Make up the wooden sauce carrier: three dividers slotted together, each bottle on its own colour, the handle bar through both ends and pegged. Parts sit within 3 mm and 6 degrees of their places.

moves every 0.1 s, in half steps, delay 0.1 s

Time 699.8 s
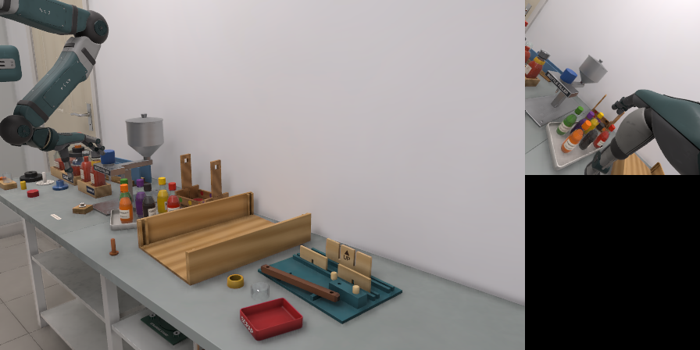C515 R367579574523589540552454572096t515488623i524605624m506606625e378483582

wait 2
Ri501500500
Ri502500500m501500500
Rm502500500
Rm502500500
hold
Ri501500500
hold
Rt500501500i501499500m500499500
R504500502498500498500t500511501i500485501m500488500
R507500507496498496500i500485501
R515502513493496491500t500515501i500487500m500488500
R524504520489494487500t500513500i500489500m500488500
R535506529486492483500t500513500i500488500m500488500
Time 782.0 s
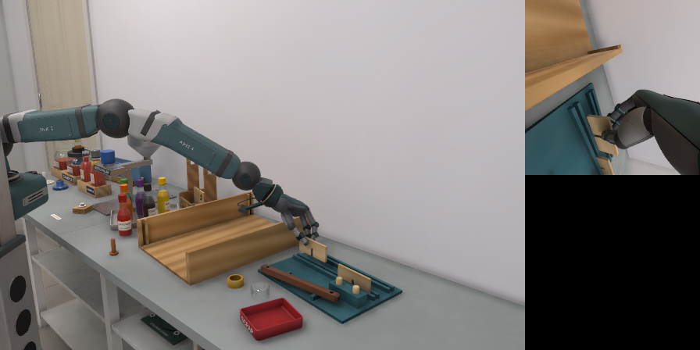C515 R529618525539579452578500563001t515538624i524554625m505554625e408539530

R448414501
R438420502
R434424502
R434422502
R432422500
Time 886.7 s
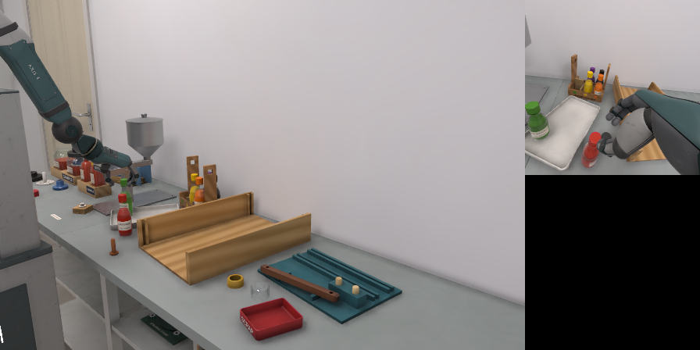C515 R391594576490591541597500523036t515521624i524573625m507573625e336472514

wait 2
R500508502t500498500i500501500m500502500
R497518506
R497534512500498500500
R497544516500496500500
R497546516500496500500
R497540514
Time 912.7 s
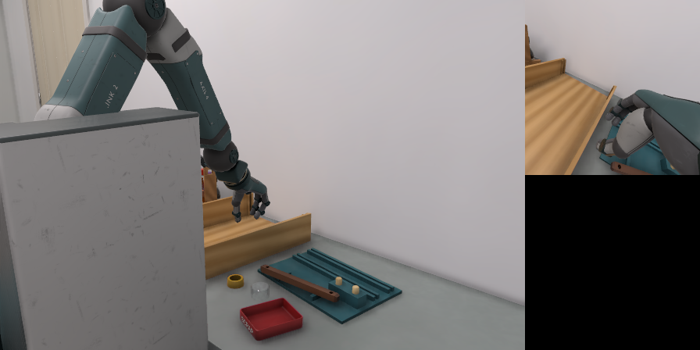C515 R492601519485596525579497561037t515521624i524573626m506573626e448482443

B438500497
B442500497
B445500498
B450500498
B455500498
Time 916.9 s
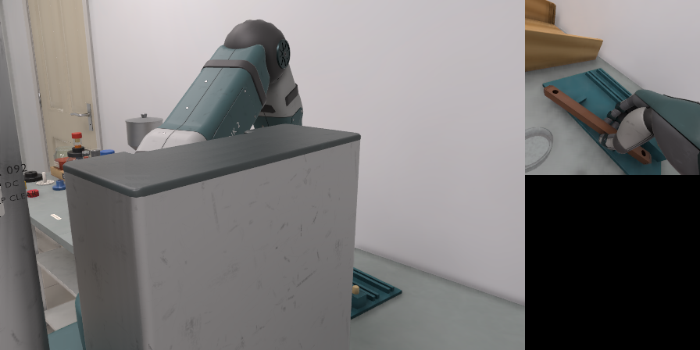C515 R525631487487598512566500575014t516530625i524559626m506560626e497501424

Rt500506499i499497499m500498499
Rt501513497i499494498m500498498
Rt502517495i498493497m499496496
hold
Ri498492498m499493497
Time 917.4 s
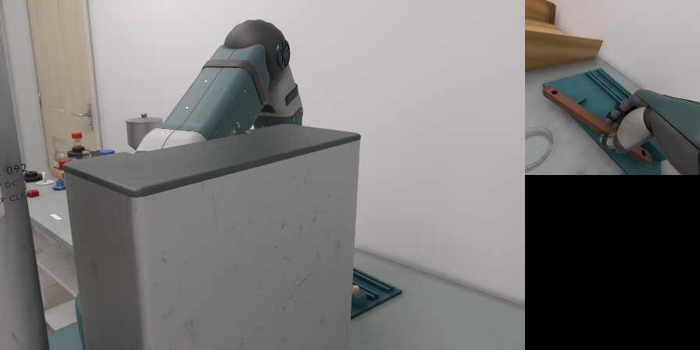C515 R525631487487598512566500575011t515531625i524558626m507558625e497501424

Ri499491497
hold
hold
R500490500
R500478500
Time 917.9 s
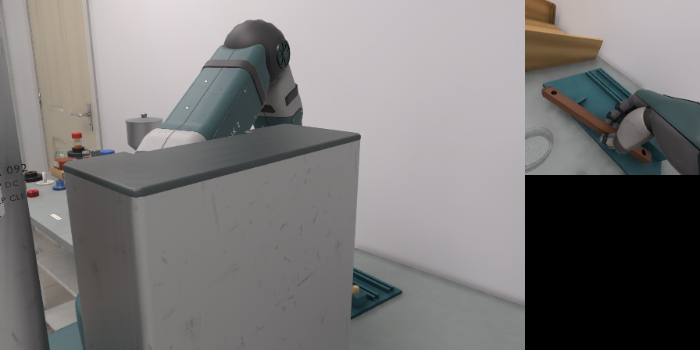C515 R525631487487598512566500575011t515532624i524557626m506558625e497501424

R500456498
R502438498
R517422494500502500500
R535418487498506500500
R556426479498508498500
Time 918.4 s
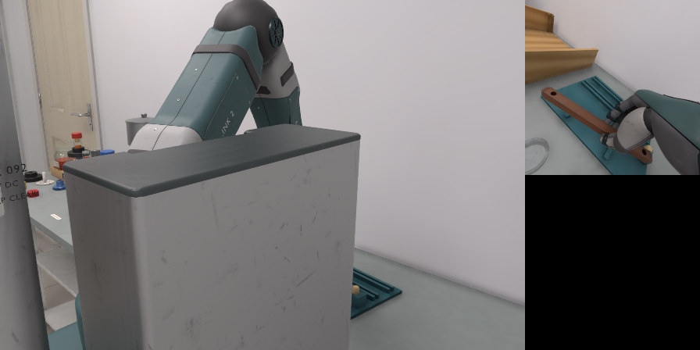C515 R526619487487598512567500574011t515532624i524557626m506558625e494492417

R573438473498512498500
R581446467496514498500
R585446468496512498500
R585446468496512498500
R583446468496512498500
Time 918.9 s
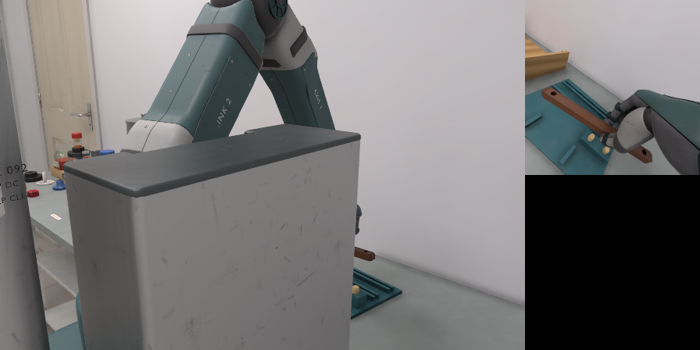C515 R544602480490599511574500567011t515532624i524557626m506558625e496484405

R577452469498512498500
R569456472498510498500
R556466477498506498500
R546472482498504498500
R531482487498504500500
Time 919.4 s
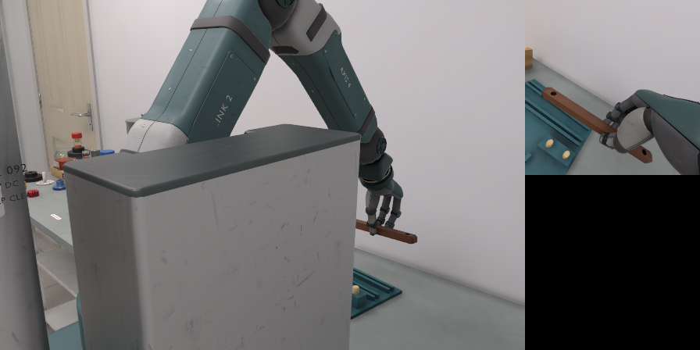C515 R563590473492599510580500560011t515532624i524557626m506558625e499482398

R519488492
hold
R504498498500500498500
hold
R500500500
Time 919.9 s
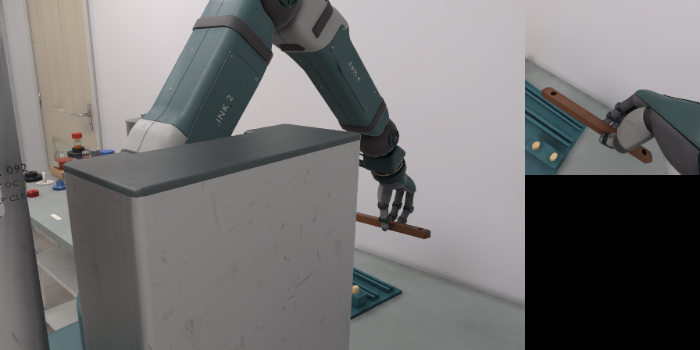C515 R568587471493599509581500558011t515532624i524557626m506558625e500482397

hold
B503500499
B509500499
B517500499
B524500499
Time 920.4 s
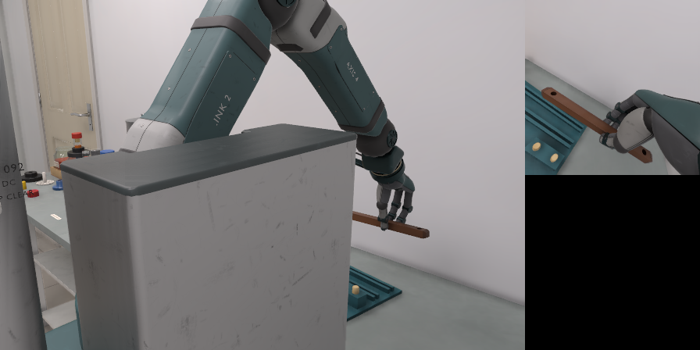C515 R566587473493599509581500558011t515532624i524557626m506558625e499482398

B530500499
B536500498
B542500498
B548500498
B552500497
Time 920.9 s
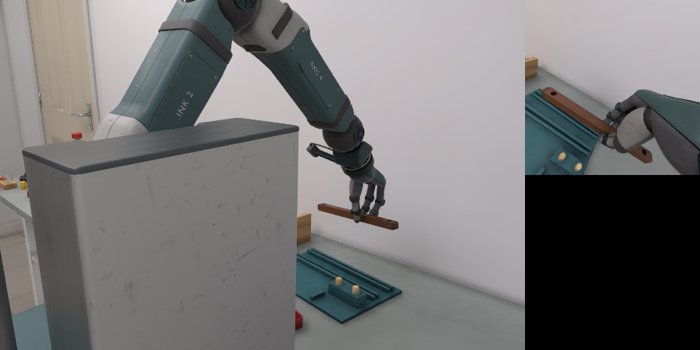C515 R553587485493599509582500558011t515532624i524557626m506558625e486482410

B557500497
B562500496
B566500496
B568500496
B571500496
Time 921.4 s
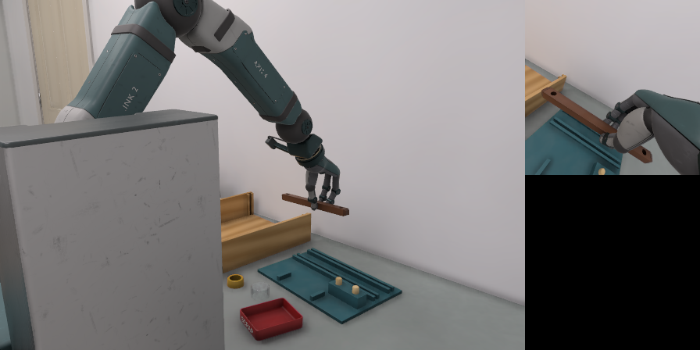C515 R531587506493599509582500557011t515532624i524557626m506558625e464482431

B573500496
B574500496
B574500496
B574500496
B574499496
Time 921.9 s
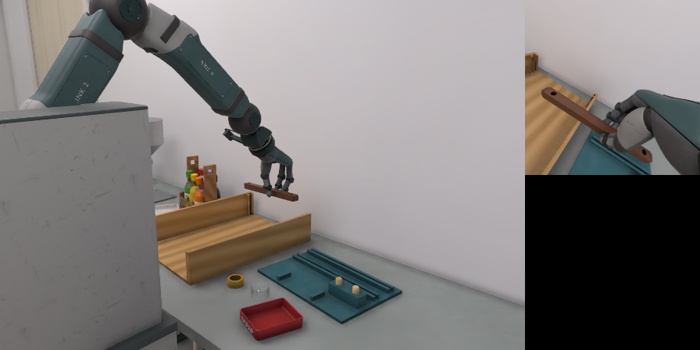C515 R505587532494599509583500556011t515532624i524557626m506558625e437482457

B573499496
B571500497
B568500498
B565500497
B561500496
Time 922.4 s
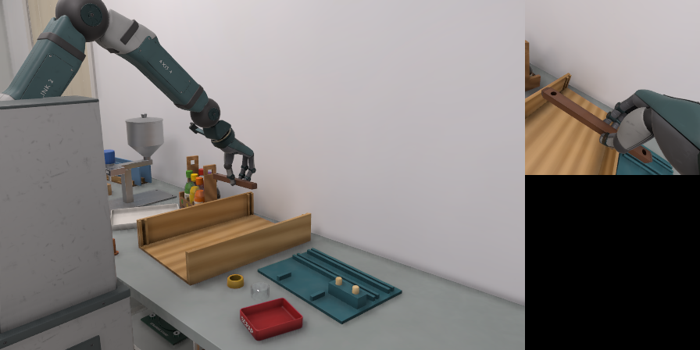C515 R480587557494599509584500555011t515532624i524557626m506558625e411482484

B556500497
B551500497
B547500498
B541500498
B535500498
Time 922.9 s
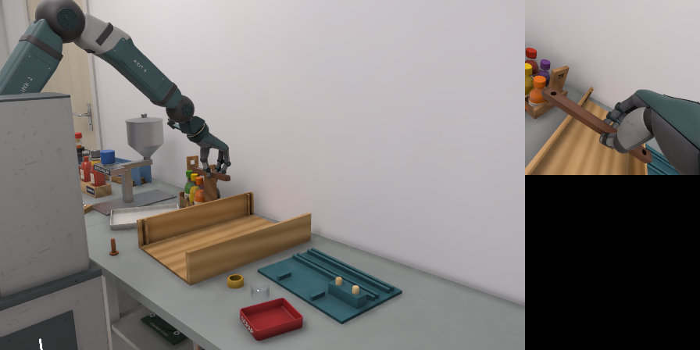C515 R462587577494599510584500554011t515532624i524557626m506558625e391482505

B529500498
B522500498
B515500499
B508500500
hold
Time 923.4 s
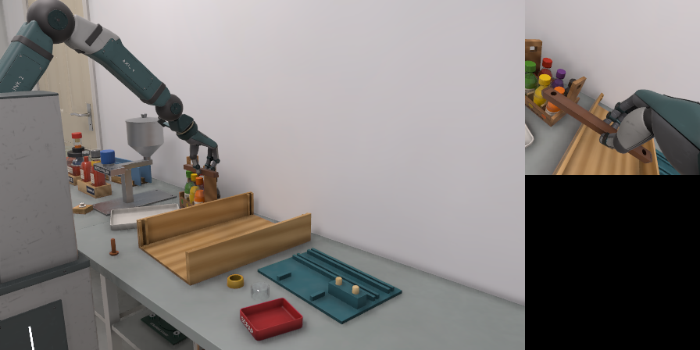C515 R454587585494599510585500553011t515532624i524557626m506558625e382482515

hold
hold
hold
R500490500
R504480500
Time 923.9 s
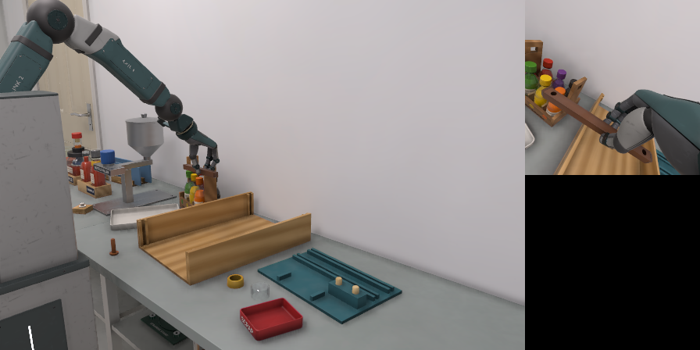C515 R454587585494599510585500553011t515532624i524557626m506558625e381482516

R516466499500504500500
R534462501502506502500
R560480502502510502500
R578508501504514502500
R570536501504512500500
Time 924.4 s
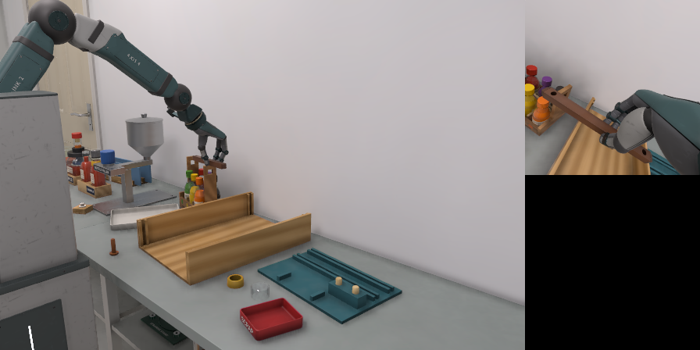C515 R463581586493599511587501548011t515532624i524557626m506558625e383483515

R550552499502508500500
R526554498
R514546497
R506532499
R502520498502502500500
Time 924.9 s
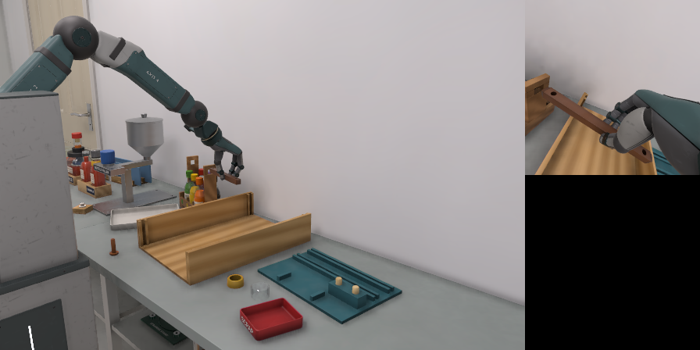C515 R473593586493599512590501544011t515532624i524557626m506558625e392491520

hold
R498502500
hold
Rt503515496i497491497
hold
hold
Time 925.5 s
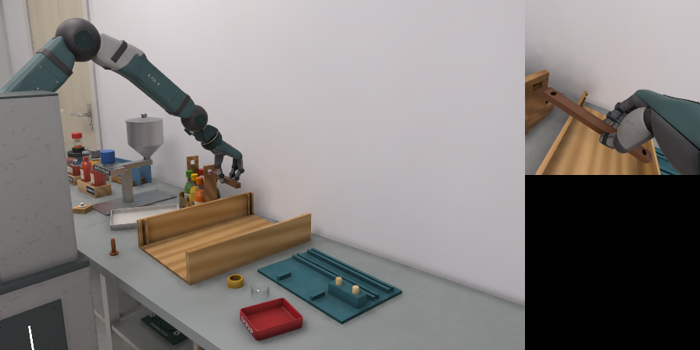C515 R472595586493599513590500543011t515532624i524557626m506558625e393492520

R498500504
R495500510500498500500
R495500512
R495500510
hold
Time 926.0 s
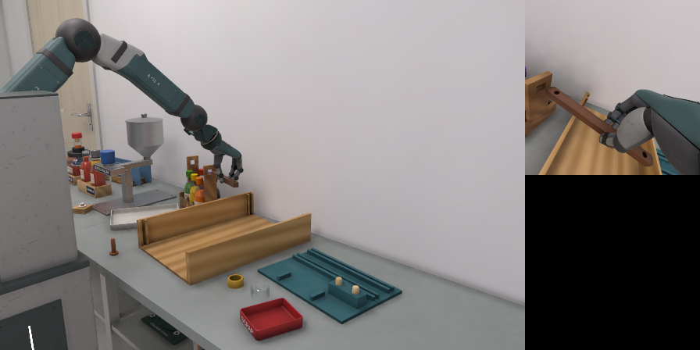C515 R472595587493599513590500544011t516532625i523558626m506557625e393493521

hold
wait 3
R496496500500498500500
R494494501
R494492501498496498500t501515496i499491497m500495498
R494494503
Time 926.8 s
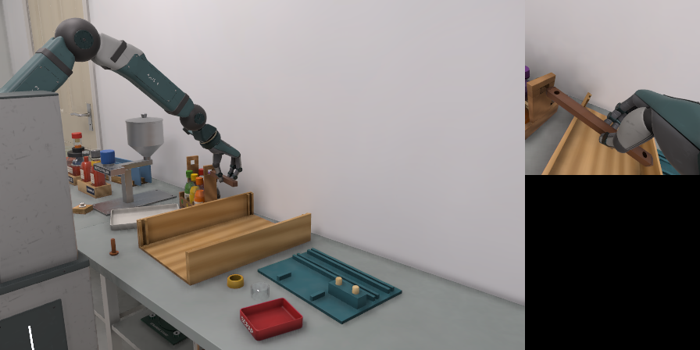C515 R471594588493599513590500545011t516532625i523558626m506557625e393492521

R493496507
R493500509500498500500
R495500510
R495500508
R497500506
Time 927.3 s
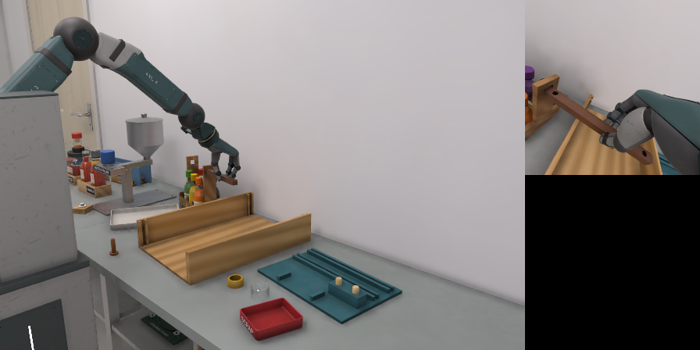C515 R470593589494599512588500547011t515532625i523557626m506558625e392492521

hold
hold
hold
hold
R500502498500502502500
R501502494502504502500
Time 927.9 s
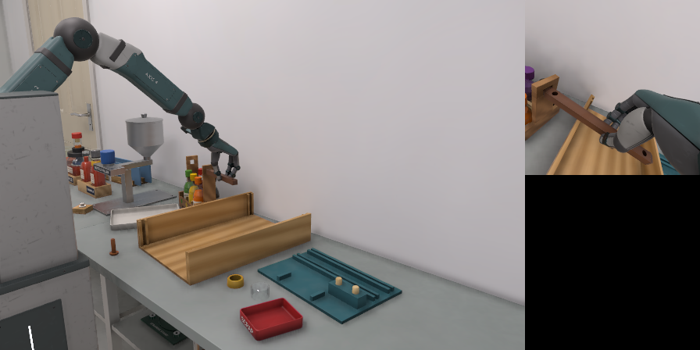C515 R469594590493599512588500547011t515532625i523557626m506558625e392492522

R503502494502504502500
R503502494502504502500
R503502494
hold
hold
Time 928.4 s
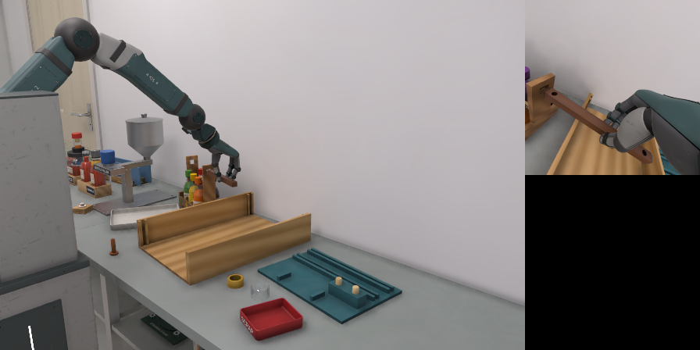C515 R470594589492599513590501544011t515532625i524557626m506558625e392492521

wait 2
R498500504
R497502508
R497502510
R497500508
R495500508502500500500
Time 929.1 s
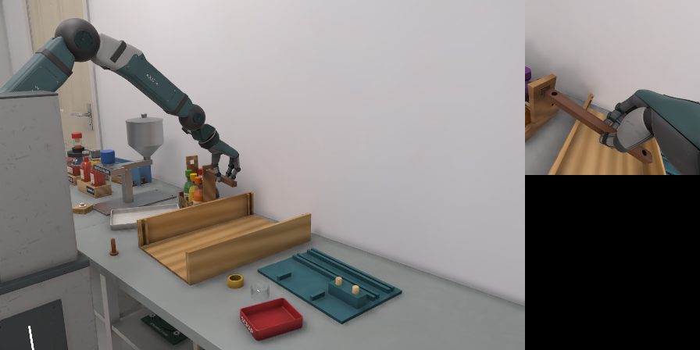C515 R469595590492599514590501544011t515532625i524557626m506558625e392492522

R495500508
hold
R498500502
hold
hold
hold
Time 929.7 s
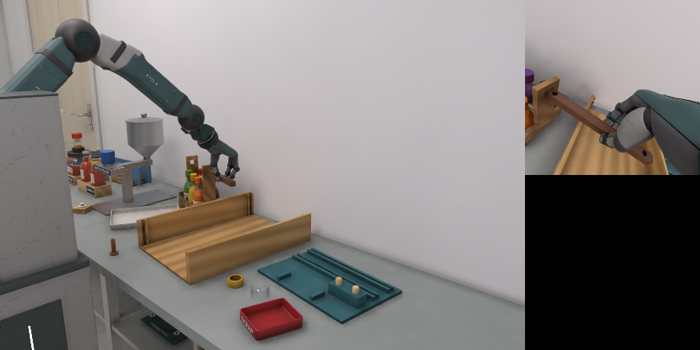C515 R469595591492599514590501544011t515532625i524557626m506558625e392493522

R497500506
R493500513
R488502521502498502500
R486502525
R485504533504498502500
R482504541
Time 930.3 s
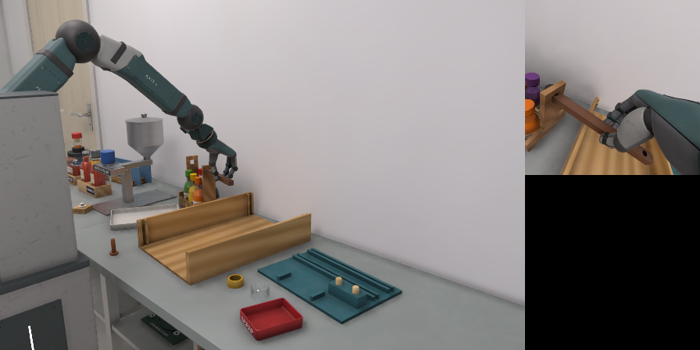C515 R467595595491598515589501545011t515532625i524558626m506558625e392493524

R480504542504496500500
R480504544504496500500
R480504542504498502500
R480504542504498502500
R480502540504496502500
